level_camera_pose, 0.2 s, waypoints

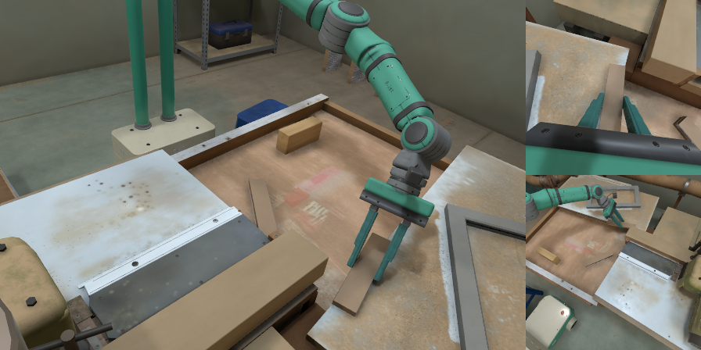R 271 590 508, -32 80 -51, -85 0 53, 44. Camera 681, 7 60 79, 99 -12 0
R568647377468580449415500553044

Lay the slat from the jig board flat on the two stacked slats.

R569642379469580449415500552034
